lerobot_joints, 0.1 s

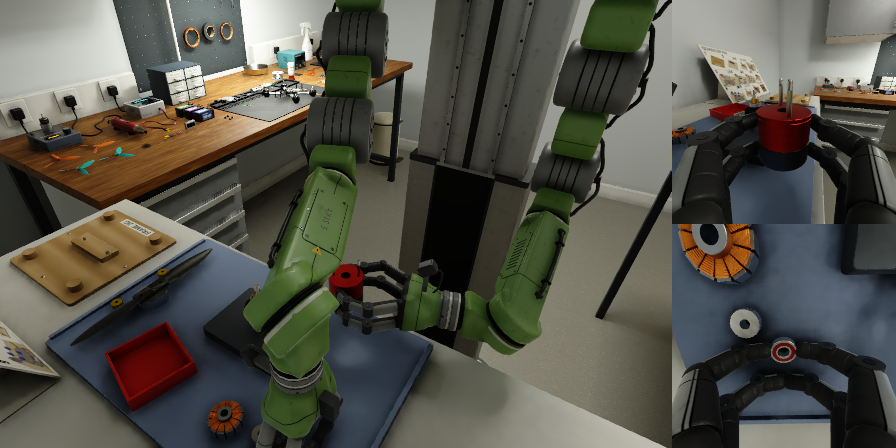R joints -24 36 8 38 150 99 -8, 576 20 8, 0 0 -100, -100 -2 0, 20, tips 19 -18 131, 18 18 131, -18 6 130, -18 -6 130. L joints 0 -12 -8 90 122 -88 4, 368 -42 90, 29 -96 0, -96 -29 0, 50, tips 19 32 146, 18 -33 146, -18 -34 146, -18 33 145. Torso joints 830. Base. Camera 784 212 549, -69 -46 -56, -56 83 0
{"right_j1.pos": -23.7, "right_j2.pos": 36.2, "right_j3.pos": 8.2, "right_j4.pos": 38.1, "right_j5.pos": 149.6, "right_j6.pos": 99.2, "right_j7.pos": -7.9, "right_grip.pos": 16, "right_thumb_x.pos": 19.0, "right_thumb_y.pos": -17.9, "right_thumb_z.pos": 130.5, "right_index_x.pos": 18.4, "right_index_y.pos": 18.2, "right_index_z.pos": 130.9, "right_middle_x.pos": -18.4, "right_middle_y.pos": 5.7, "right_middle_z.pos": 130.1, "right_ring_x.pos": -18.4, "right_ring_y.pos": -5.6, "right_ring_z.pos": 129.6, "left_j1.pos": 0.1, "left_j2.pos": -12.3, "left_j3.pos": -7.8, "left_j4.pos": 89.6, "left_j5.pos": 121.9, "left_j6.pos": -88.3, "left_j7.pos": 4.4, "left_grip.pos": 40, "left_thumb_x.pos": 18.7, "left_thumb_y.pos": 32.4, "left_thumb_z.pos": 145.7, "left_index_x.pos": 18.4, "left_index_y.pos": -33.5, "left_index_z.pos": 145.8, "left_middle_x.pos": -18.4, "left_middle_y.pos": -33.5, "left_middle_z.pos": 145.8, "left_ring_x.pos": -18.4, "left_ring_y.pos": 32.9, "left_ring_z.pos": 145.4, "t1.pos": 830.1, "forward.pos": 0.0, "left.pos": 0.0, "turn_left.pos": 0.0}

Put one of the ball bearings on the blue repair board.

{"right_j1.pos": -23.6, "right_j2.pos": 36.4, "right_j3.pos": 7.9, "right_j4.pos": 37.9, "right_j5.pos": 149.9, "right_j6.pos": 98.7, "right_j7.pos": -7.8, "right_grip.pos": 4, "right_thumb_x.pos": 19.0, "right_thumb_y.pos": -13.8, "right_thumb_z.pos": 128.5, "right_index_x.pos": 17.4, "right_index_y.pos": 11.3, "right_index_z.pos": 127.9, "right_middle_x.pos": -18.4, "right_middle_y.pos": 0.7, "right_middle_z.pos": 127.1, "right_ring_x.pos": -18.4, "right_ring_y.pos": -0.6, "right_ring_z.pos": 126.6, "left_j1.pos": 0.1, "left_j2.pos": -12.2, "left_j3.pos": -7.7, "left_j4.pos": 89.5, "left_j5.pos": 121.9, "left_j6.pos": -88.3, "left_j7.pos": 4.5, "left_grip.pos": 28, "left_thumb_x.pos": 18.7, "left_thumb_y.pos": -7.7, "left_thumb_z.pos": 128.7, "left_index_x.pos": 17.4, "left_index_y.pos": 22.4, "left_index_z.pos": 111.9, "left_middle_x.pos": -19.4, "left_middle_y.pos": 22.4, "left_middle_z.pos": 112.9, "left_ring_x.pos": -19.4, "left_ring_y.pos": -21.2, "left_ring_z.pos": 118.4, "t1.pos": 830.0, "forward.pos": 0.0, "left.pos": 0.0, "turn_left.pos": 0.0}
